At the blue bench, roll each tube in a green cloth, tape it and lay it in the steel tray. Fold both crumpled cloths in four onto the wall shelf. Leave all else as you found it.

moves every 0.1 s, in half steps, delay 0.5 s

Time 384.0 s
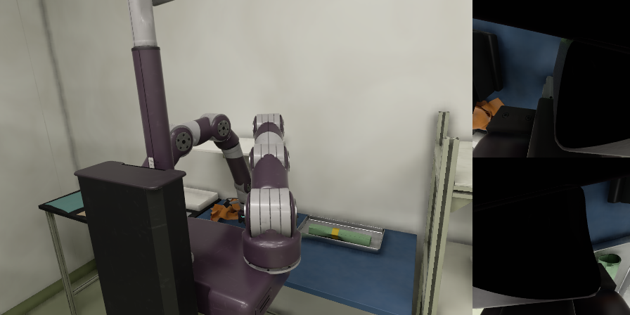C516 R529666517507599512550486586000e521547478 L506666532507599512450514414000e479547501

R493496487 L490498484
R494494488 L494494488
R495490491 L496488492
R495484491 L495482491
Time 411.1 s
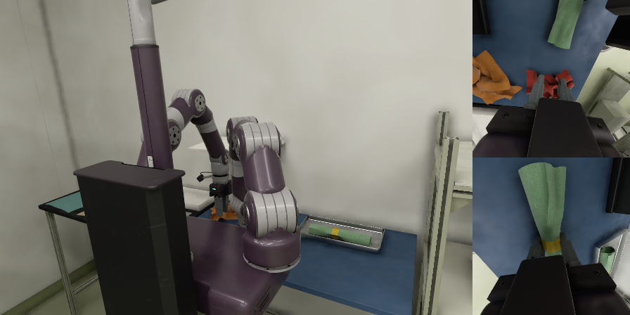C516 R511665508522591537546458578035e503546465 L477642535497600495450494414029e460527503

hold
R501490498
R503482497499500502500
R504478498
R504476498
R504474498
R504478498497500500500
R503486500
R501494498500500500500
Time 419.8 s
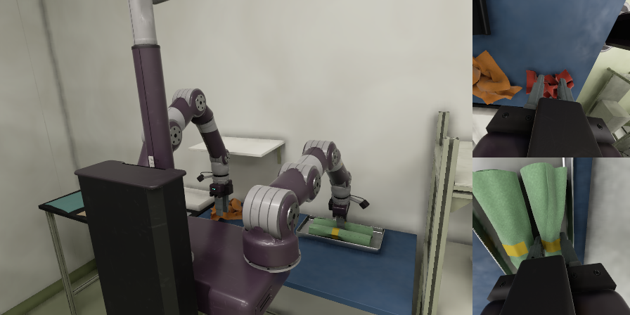C516 R597664532513597521545476586035e558568472 L477642535497600495450494414029e460526503

R500496497
R500496497
hold
hold
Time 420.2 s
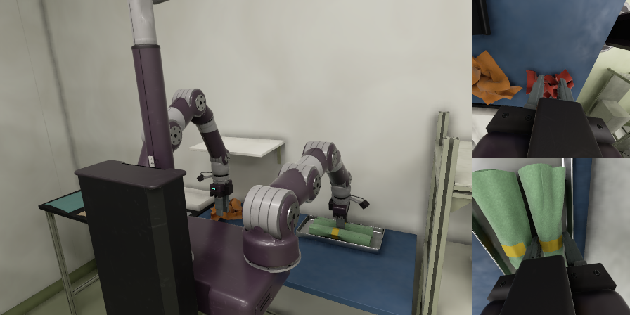C516 R597664533512597521545476586046e558569472 L477642535497600495450494414029e460526503

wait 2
R498490499
R498482496
R495470493
R493464489
R490456484499500502500
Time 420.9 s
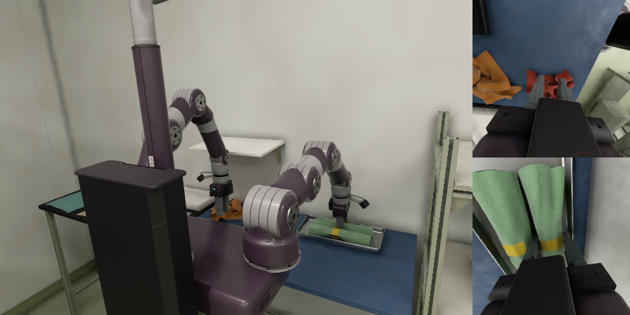C516 R597663532512597521545476586046e558568472 L477642535497600495450494414029e460526503

R483454476497500503497
R469450462495502503500
R455450448493502505496
R443454436493502505500
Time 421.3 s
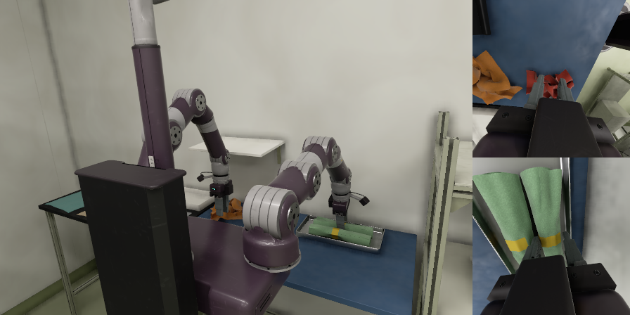C516 R597659532513597521545475586046e558565471 L477642535497600495450494414029e460526503

R439462433493502505497
R437472431491502505500
R436482433489502507500
R436488433489502507500
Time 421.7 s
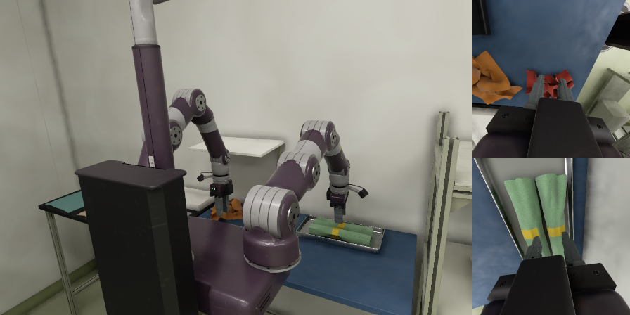C516 R591648524511598519547479586040e554548467 L477642535497600495450494414029e460526503

R433490430489500507496
R428492430489500507500
R424492426487502507500
R422494424487502507500
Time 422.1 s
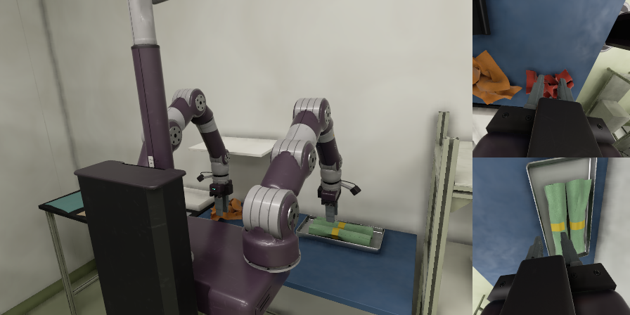C516 R578642510508599514549484586037e548533462 L477642535497600495450494414029e460527503

R422496424489500507497
R433498436492500507500
R451498453493500505500
R472500475
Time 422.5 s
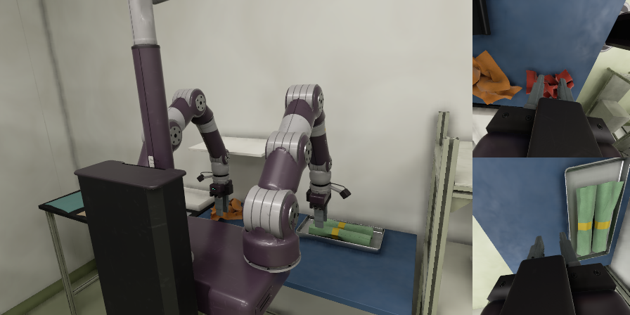C516 R563640496504600506550492586033e542524457 L477642535497600495450494414029e460527503

R489500491
hold
hold
R500498497
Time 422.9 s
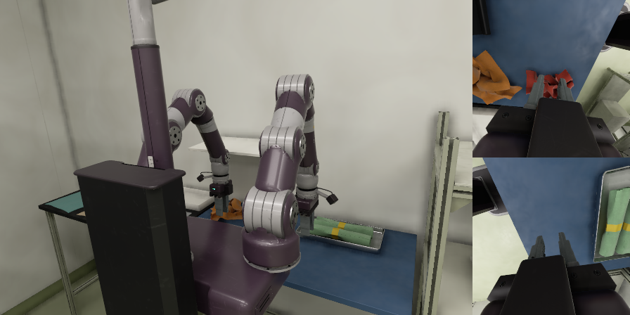C516 R551639484501600501551498586030e537520454 L477642535497600495450494414029e460527503

hold
R489498504500498500500 L494498498
R469500513500492500500 L483498499
R446500526500486500500 L469498501501498498500
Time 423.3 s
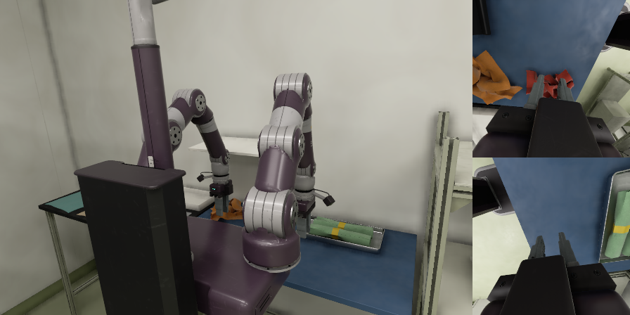C516 R548639482500600500551500586030e536519454 L477642535497600495450494414029e460527503

R423498538500480500500 L456500500
R409498543500476500497 L450500501503496500500
R405500544502474501500 L448500501
R407500546502474501500 L449500500503498500500
R410500545500474503500 L450498498503498500500
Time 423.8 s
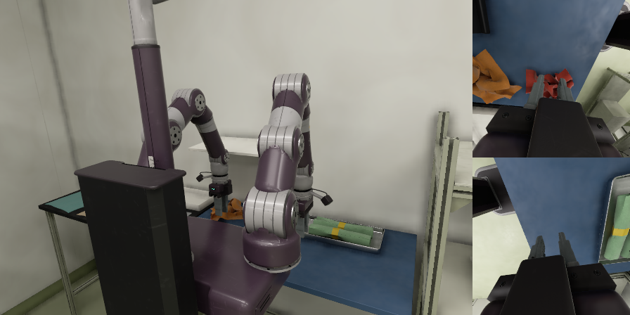C516 R546640483500600500548500588030e534519455 L476642535497600496450494414029e459526503

R410502545500474503500 L450498498503496500497
R410502545502476501500 L451500497502496501497
R411502544502476501500 L453500498503498500500
R414504543500474503500 L451500497503498500500
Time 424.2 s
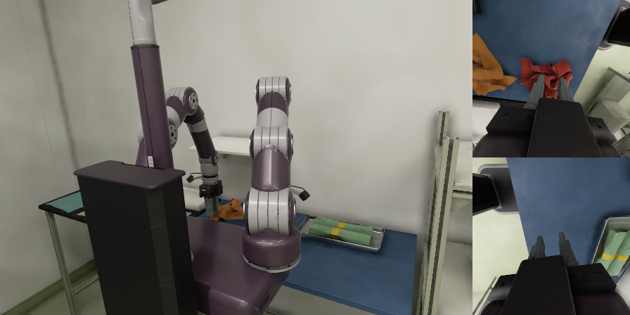C516 R528640492501600500533500594030e522520459 L466642536498600497452496413029e454525504

R414504543502474504500 L453502495
R414504543503474503500 L453502495502496501500
R414508543502476501497 L453504495
R415516545502478501500 L454510494500496500500
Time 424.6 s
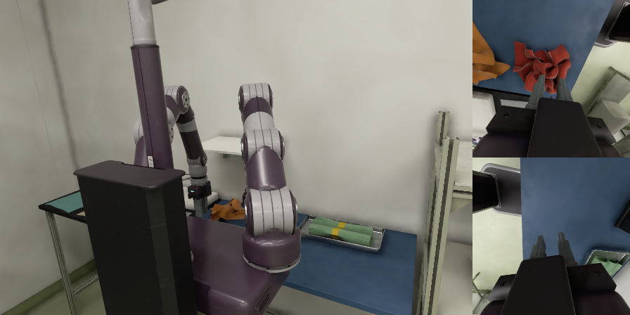C516 R509640502501600499515501599027e510524464 L455642536498600498454498411026e447523504

R416526543500480503500 L455522495500496500497
R418534544500482503500 L454532494502496501500
R429536538502484501500 L459532493
R445532527502486501500 L469526493502498501500
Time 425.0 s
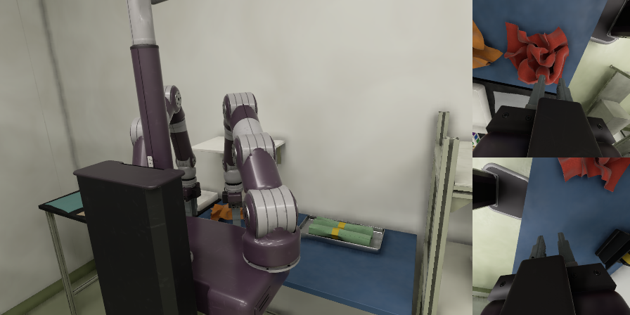C516 R490642512501600500496500600027e500531468 L444643536499600500455499411026e440523505

R466520516503490503500 L482514493
R487506507 L494504495
hold
R501498498
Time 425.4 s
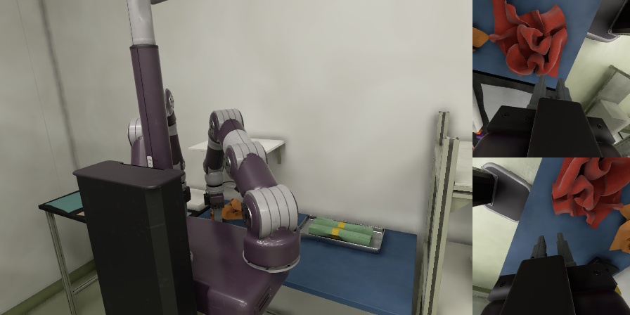C516 R472647522501600499482501598024e490543473 L434648535500600500458500409023e434526508

hold
R500508500 L500510500500500500503
R505524504 L502530501
R507538503 L502544504
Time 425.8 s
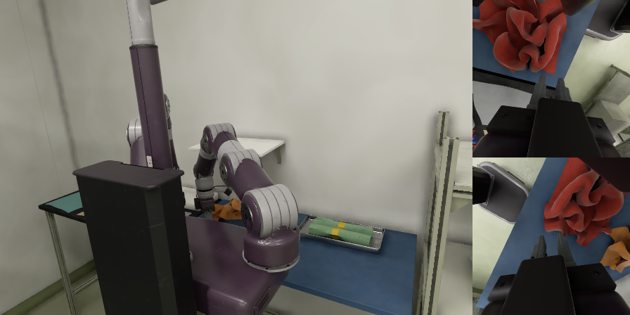C516 R464652526500600500474500597024e485552475 L430652534499600500459500409023e431529510

R506542505 L503548505
R503546503 L503546503
R500548500 L503542500
R500536497 L501530498
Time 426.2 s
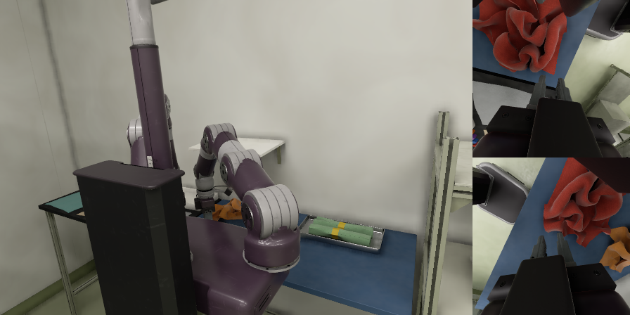C516 R464653526500600500475500597024e485552475 L430653534499600500459500409026e431529510

R501516498 L500512500
R501502498
L501498498
hold
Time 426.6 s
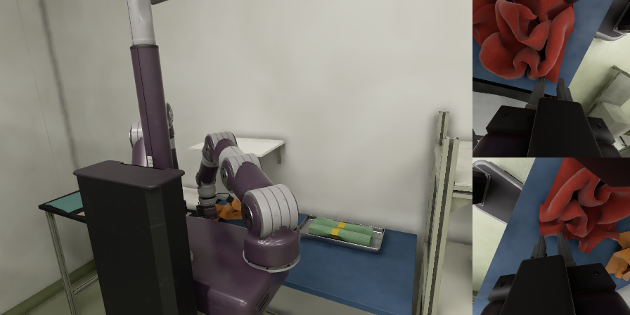C516 R465663528500600499475500597024e485562478 L430665535499600500459499409026e431540517

hold
hold
hold
R503498497
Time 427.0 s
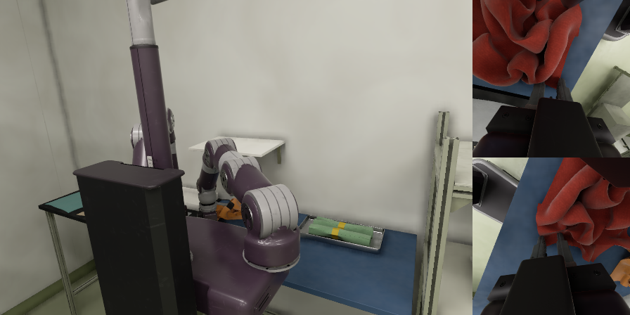C516 R465667528500600500474500597024e485564478 L430668536499600500459500409026e431542518

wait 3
R500500497
R500502497 L501500496
R501504498 L501502496
R501504498 L501504498
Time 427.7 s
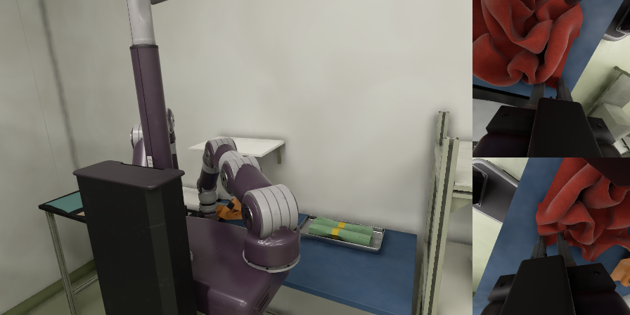C516 R465667528500600500475500597024e485564478 L430668536499600500459500409026e431542518

R501504498 L501504498
R500506497 L501504498
R500506497
R500506497
R503506497498500499495 L500502497500500500494
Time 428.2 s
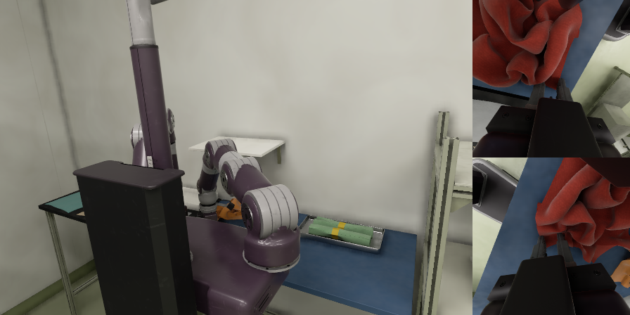C516 R465668528500600500474500597024e485564478 L430668535499600500459500409026e431542518

hold
R501506496 L501504498
hold
R501504496499500502496 L501502498500500500495
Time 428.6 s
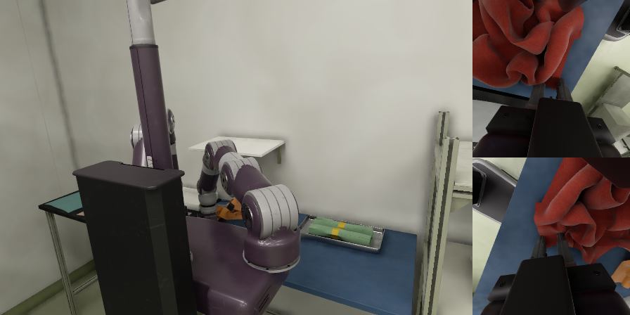C516 R465668528500600500475499597024e485565479 L430668536499600500459500409026e431543519

hold
hold
hold
R502506494498500499496 L500504497500500500495
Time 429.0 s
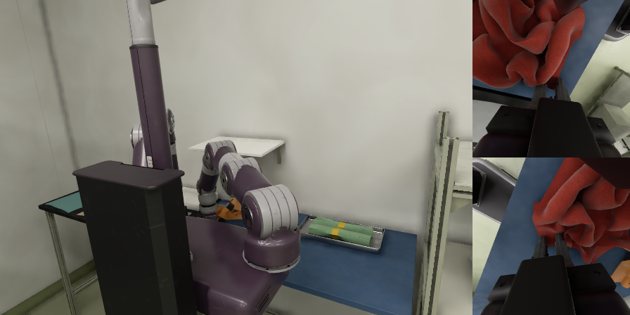C516 R465668528500600500475500597019e485566479 L430668536499600500459500409021e431543519

hold
R502504494 L500502497
hold
R502506494498500499497 L500502497500500500497
R502506494498500499497 L500504497500500500504
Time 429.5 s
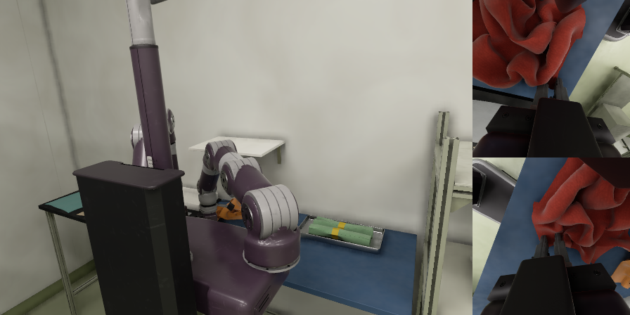C516 R465668528500600500475499597011e485566479 L431668536500600500459500409012e431543519

R502504494499500502497 L500504497499500502509
L500502497
L501502498500500500495
R501506496498500499500
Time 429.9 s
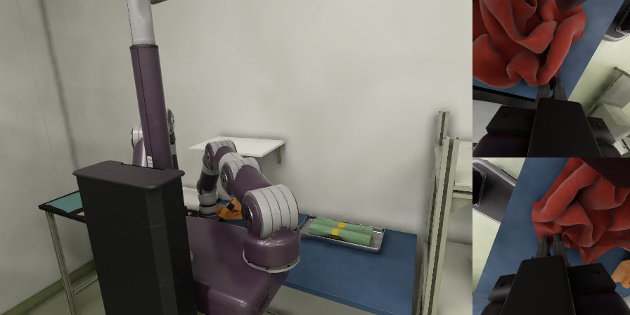C516 R465668528500600500475500597012e485565479 L430668536500600500459500409012e431543519

L500504497
L500504497
R502504494
hold
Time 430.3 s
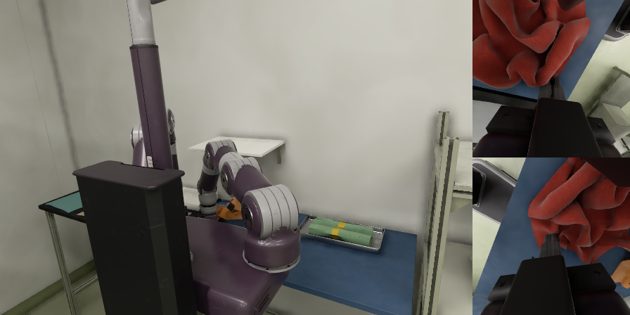C516 R465668528499600501475499597000e485565479 L430668536499600500459499409007e431543519

L500502497
R501506496
hold
L500504497
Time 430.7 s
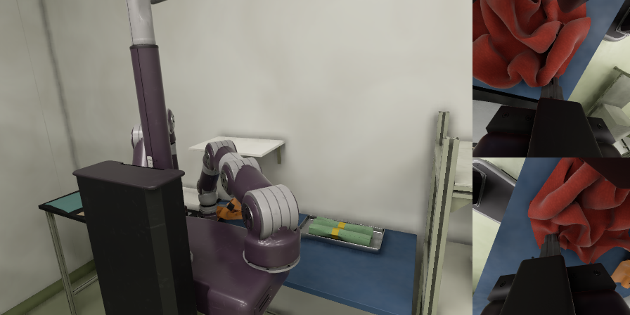C516 R465668528500600500474500597000e485565479 L431668536500600500459500409002e431543519

R501504496
hold
hold
R501506496 L500502497
hold
hold
R501504496 L500504497
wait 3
R501506496
L500502497
hold
L500504497
R501504496
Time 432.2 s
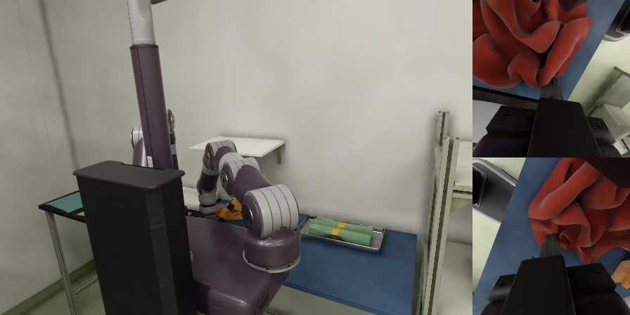C516 R465668528500600500475500597000e485566479 L430668536500600500459500409002e431543519

hold
hold
L500502497
R501506496
L500504497
hold
R501504496
hold
R501506496
L500502497
hold
R501504496
L500504497
hold
hold
R501506496
L500502497
hold
L500504497
R501504496
hold
hold
R501506496
hold
L500502497
R501504496
L500504497
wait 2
R502498494498502499500
R503492493
R506490489499504502500
R507490485499508502500
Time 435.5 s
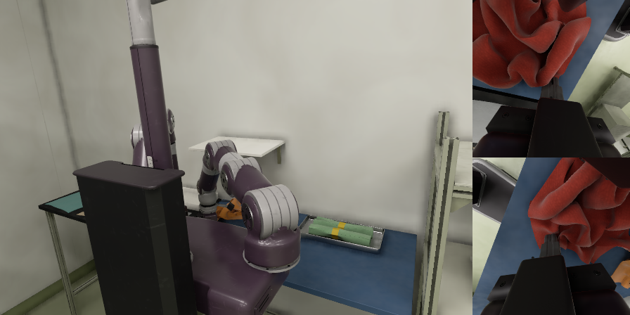C516 R465668528500600500475500597000e485565479 L430668536500600500459500409002e431543519

R509494482500510500500
R508500481500508500500
R507508485
R503510493500502500500
hold
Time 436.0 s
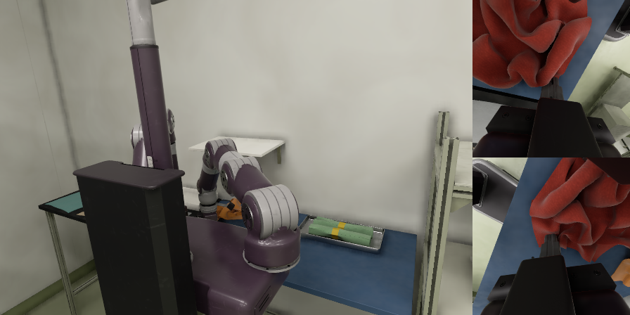C516 R466667527500600499477500597000e485563478 L430668536500600500459500409002e431543519

hold
hold
R501500498
hold
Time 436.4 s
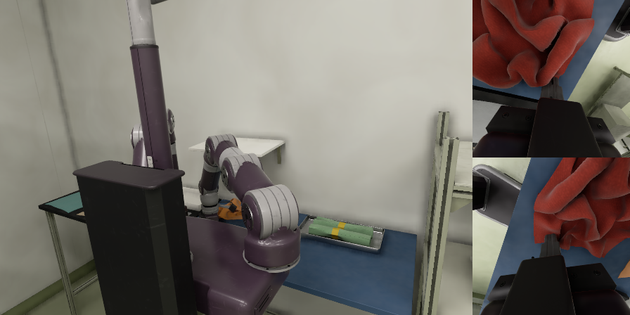C516 R468668524500600499482501598000e486561478 L430668536500600500459500409002e431543519

R501502498
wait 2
R502502491500506500500
R505502484500512500500
R510502475498516499500
R515502468498522499500
R519502467500524500500
R521502468500526500500
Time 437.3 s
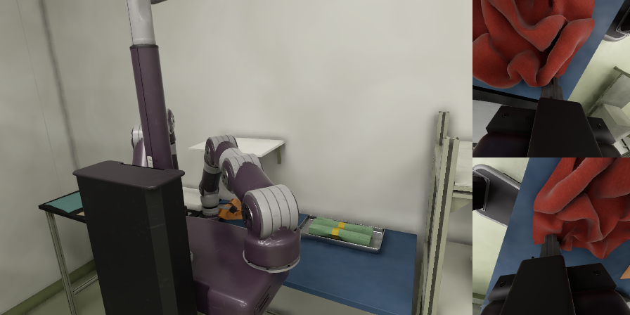C516 R468668524500600499482500598000e486561478 L430668536500600500459500409002e431543519

R522502469498528499500
R522502469498530499500
R524502470498530499500
R525502472497528500500
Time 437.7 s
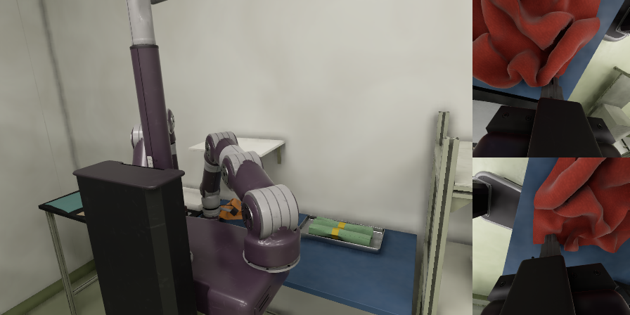C516 R470668519500600500496500600000e486557477 L430668536500600500459500409002e431543519

R523502478497524500500
R517502483500518500500
R509502489
hold
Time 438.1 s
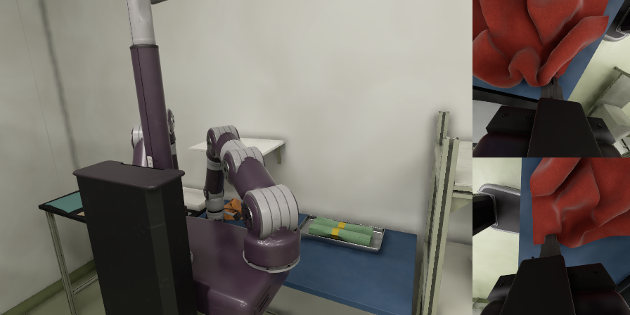C516 R474668514500600500514500599000e488553476 L430668536500600500459500409002e431543519

hold
hold
hold
hold
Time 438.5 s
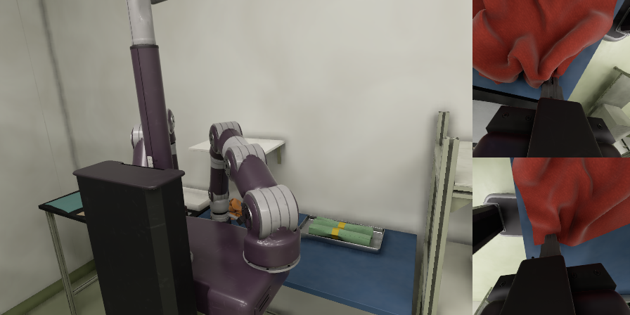C516 R478668509499600500531500595000e490550475 L430668536500600500459500409002e431543519

R503496497498502499500
R501488496498504499509
R501482496498508499500
R499482494498510499518
R493486487500516500500
R488494480500518500505
R489502481500516500500
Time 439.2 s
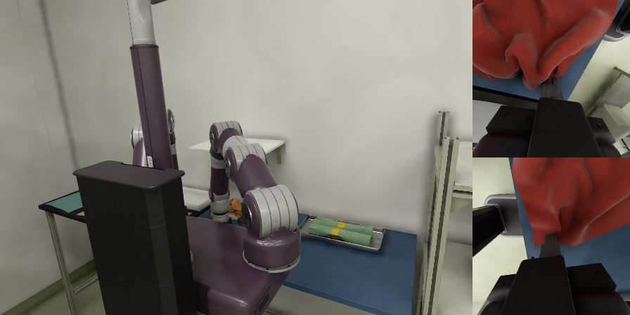C516 R478668509500600500532500595000e490550475 L430668536500600500459500409002e431543519

R493508487500512500500
R496512492
R499514494500502500500
R501510498500502500500
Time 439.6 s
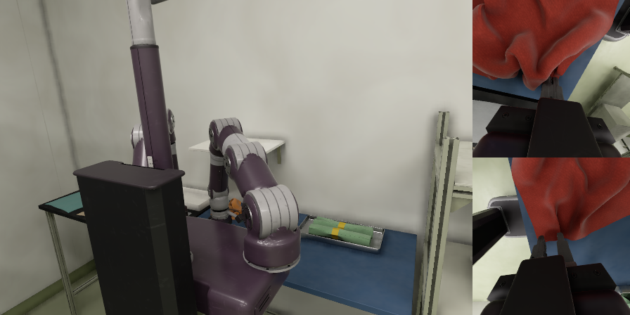C516 R478665508500600499540501592025e490548474 L430668536500600500459500409002e431543519

hold
hold
R500498497
hold
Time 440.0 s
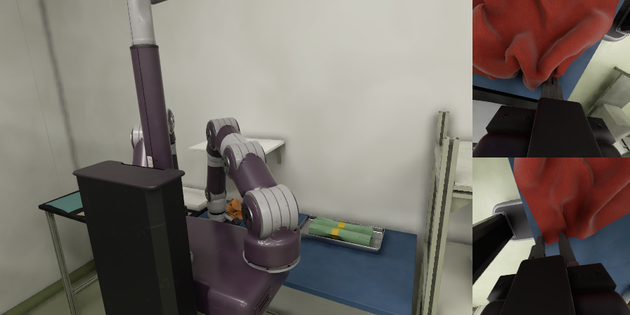C516 R476667505500600499547501588030e488548474 L430668536500600500459500409002e431543519

R500502497
R501504498
R501504498
R500504497
R500504497
hold
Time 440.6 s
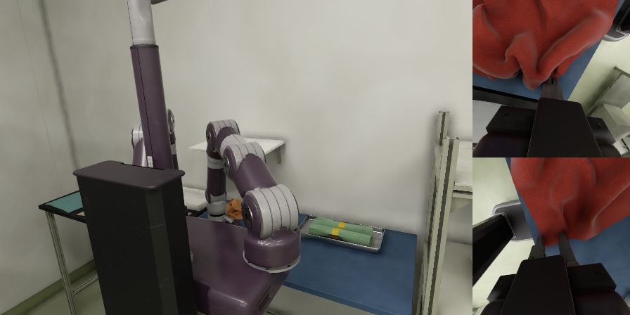C516 R476668505500600499548501588030e488549474 L430668536500600500459500409002e431543519

hold
hold
hold
hold
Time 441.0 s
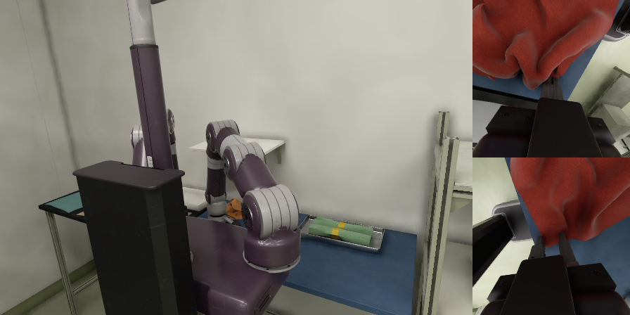C516 R476668505500600499548500588030e488549474 L430668536500600500459500409002e431543519

R501504498503500500500
hold
R500504497503500500500
R500504497503500500500
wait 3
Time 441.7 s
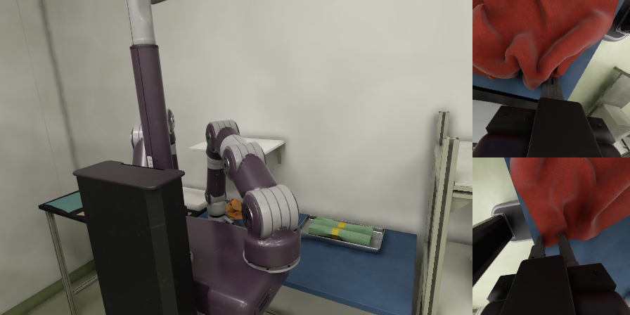C516 R476668505501600501548499587030e487549474 L430668536500600500459500409002e431543519

hold
hold
R500502497500498500492
hold
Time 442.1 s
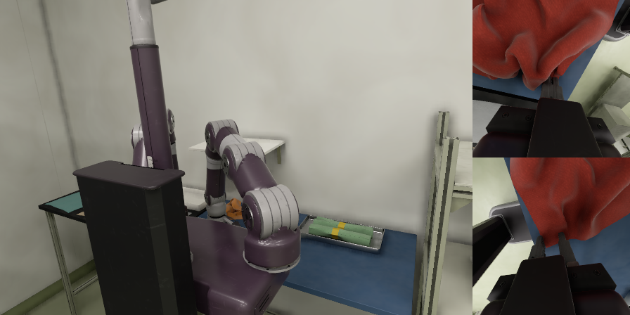C516 R476668505501600502549497587030e487549474 L430668536500600500459500409002e431543519

R501504498500500500500
R503504497
R501504496500500500496
hold
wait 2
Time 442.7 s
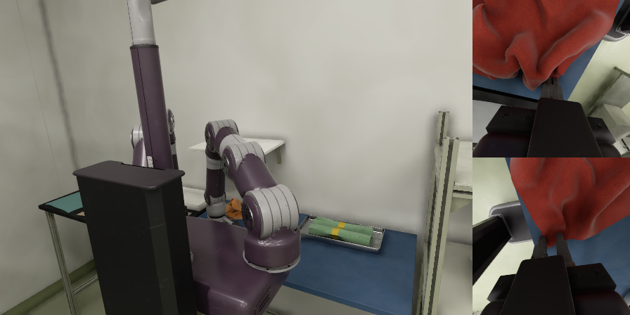C516 R476668505501600502548497588022e487549474 L430668536500600500459500409002e431543519

R503504497500500500494
hold
hold
hold
R501504496498500499497
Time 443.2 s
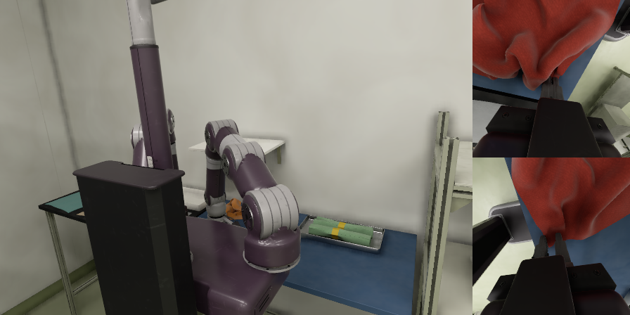C516 R476669505501600503548497588018e487549474 L430668536500600500459500409002e431543519

R501504496498500499497
R501504496497500500497
hold
R501504496500500500495
hold
